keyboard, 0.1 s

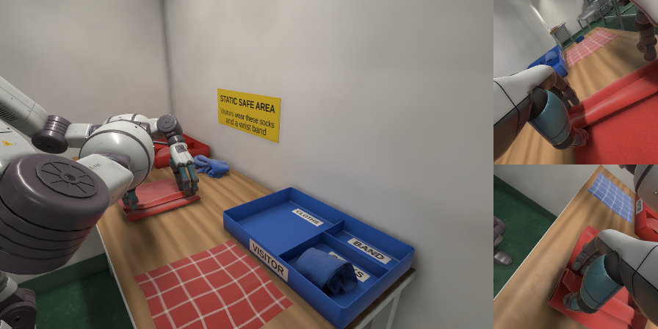R -377 436 779, 11 98 -16, -58 19 79, 53, tips 22 21 153, 30 94 155, 6 94 154. L -224 438 888, 11 98 -17, -57 20 79, 53, tips 21 -22 153, 30 -95 155, 6 -94 155. Base. Camera 477, 0 36 93, 100 -1 0

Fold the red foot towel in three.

R> s1 i1 j1 L> s1 j1
